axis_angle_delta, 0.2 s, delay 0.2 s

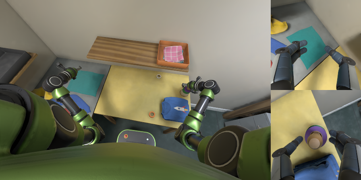R 563 -388 93, 32 -13 -94, -38 -93 0, 72, tips 0 -45 145, 12 43 147, -12 44 147. L 488 503 270, 59 40 -71, 70 -69 20, 47, tips 0 33 145, 12 -31 146, -12 -32 147. Base. Camera 96 8 869, 45 6 -89, 13 -99 0

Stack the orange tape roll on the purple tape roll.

right position: -0.7 0.4 4.1; rotation: 0.21 0.70 -0.68 0.7; gripper: 7.1; thumb: 0.0 0.0 0.0; index: 0.0 0.0 0.0; middle: 0.0 -0.1 0.0
left position: 0.0 0.0 0.0; thumb: 0.0 0.0 0.0; index: 0.0 0.0 0.0; middle: 0.0 0.0 0.0
base: 0.0 0.0 0.0
